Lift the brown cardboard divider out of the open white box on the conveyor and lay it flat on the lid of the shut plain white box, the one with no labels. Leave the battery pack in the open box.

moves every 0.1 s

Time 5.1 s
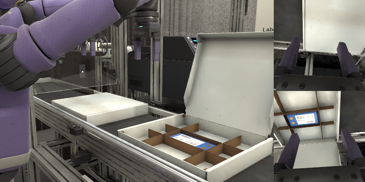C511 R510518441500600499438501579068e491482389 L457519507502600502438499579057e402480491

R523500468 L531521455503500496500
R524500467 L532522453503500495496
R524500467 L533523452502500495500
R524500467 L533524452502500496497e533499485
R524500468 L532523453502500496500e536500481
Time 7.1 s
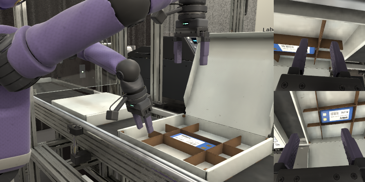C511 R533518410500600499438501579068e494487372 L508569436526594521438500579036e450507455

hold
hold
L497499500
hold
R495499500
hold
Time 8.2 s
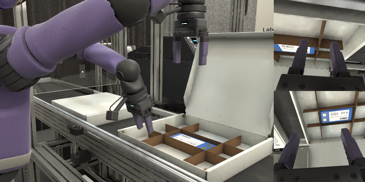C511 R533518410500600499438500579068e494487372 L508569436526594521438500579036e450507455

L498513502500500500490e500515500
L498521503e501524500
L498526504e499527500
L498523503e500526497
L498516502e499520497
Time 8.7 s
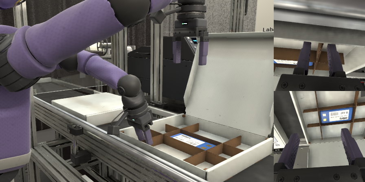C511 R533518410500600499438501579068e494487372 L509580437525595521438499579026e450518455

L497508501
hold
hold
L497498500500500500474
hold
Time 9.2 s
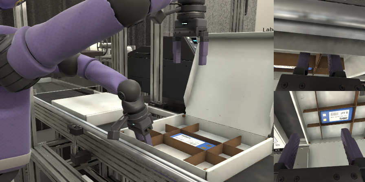C511 R533518410500600499438500579068e494487372 L508583438525595521438499579019e450520455

L498499500
hold
hold
L497495500
L497490500
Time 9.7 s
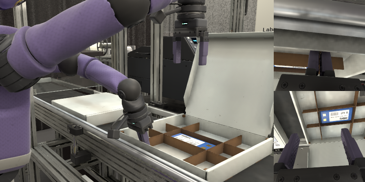C511 R533518410500600499438500579068e494487372 L508581438525595521438499579002e450520455

L498484501
L497478500
L495471498
L492466496
L490469494
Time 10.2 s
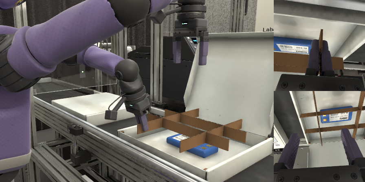C511 R533518410500600499438500579068e494487372 L507567436526594521438500579002e449512458

L489477494
L492488496
hold
L498499500
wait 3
L497499500
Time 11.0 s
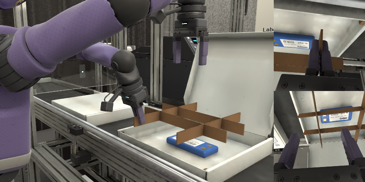C511 R533518410500600499438500579068e494487372 L505563435525595521438499579002e449508459

L496498500
hold
L497499501
hold
hold
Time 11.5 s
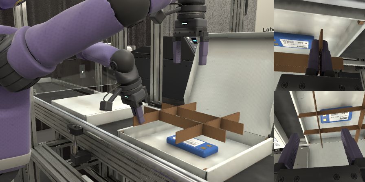C511 R533518410500600499438500579068e494487372 L504562435525595521438499579002e448508460

L490500502500497499500e498495503
L480500505500492499500e496494510
L469500509499486500500e492495518
L462501513499482501500e491493519
L462501517500480501500e490495519
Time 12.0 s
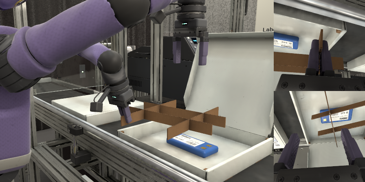C511 R533518410500600499438500579068e494487372 L493563439522594524424501566002e445504467

L464501519500479501500
L468501522500479501500
L472501524500479501500
L474501525500479500500
L476501527501478500500
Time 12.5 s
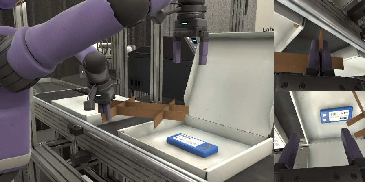C511 R533518410500600499438500579068e494488372 L477564451511595530405501531002e438503479

L479501529501478501500
L481502531500479501500e484500517
L484503534500479500500e483499516
L487503537500479500500
L489503539500479500500
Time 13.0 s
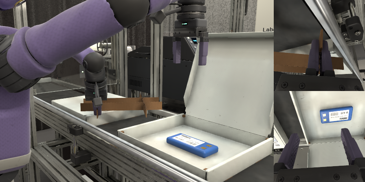C511 R533518410500600499438500579068e494488372 L468565469497595532400500491002e428503488

L490503541501479500500
L491504542501480500500
L491504544501480500500
L492503546501479499500
L492504547501480499500
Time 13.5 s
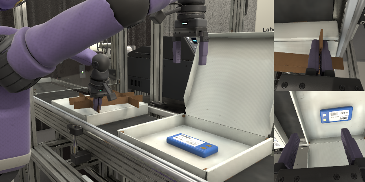C511 R533518410500600499438500579068e494488372 L465568493485595528412500453002e420506495

L490505543501485500500e493506504
L488505536501490500500e495504503
L489505522501495500500
L492505511
L496504504500500500500
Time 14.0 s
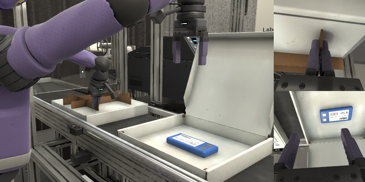C511 R533518410500600499438501579068e494488372 L460571510480595526421500438002e416509497

hold
hold
hold
L499500500500500499524
hold
hold
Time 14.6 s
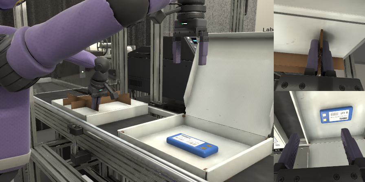C511 R533518410500600499438500579068e494488372 L460572510480595526421500438012e415509497

L498500499
L498499499500500500500
L498499499
L499496498500500500515
L500489497
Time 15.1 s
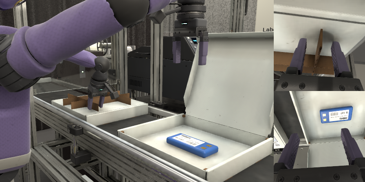C511 R533518410500600499438501579068e494488372 L460570510480595526421500438041e415509497

L503479494500500500516
L507469489
L512465482500500500513
L516465477
L516471477
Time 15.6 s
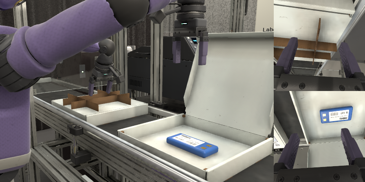C511 R533518410500600499438501579068e494488372 L467553501480595526421501438068e419502494

L512479482
L507488489
L501495496
hold
hold
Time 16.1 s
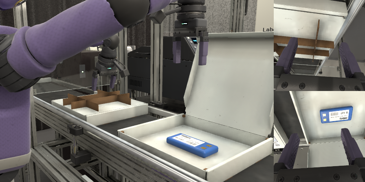C511 R533518410500600499438501579068e494488372 L470549497480595526421500438068e423499491

hold
hold
hold
hold
hold
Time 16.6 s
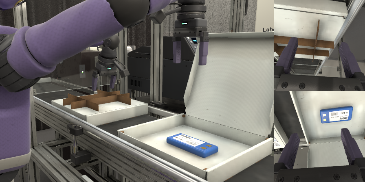C511 R533518410500600499438500579068e494488372 L470549497480594526421500438068e423499491

hold
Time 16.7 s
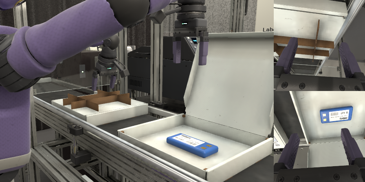C511 R533518410500600499438500579068e494488372 L470549497480594526421500438068e423499491

hold
hold
hold
hold
hold
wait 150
done
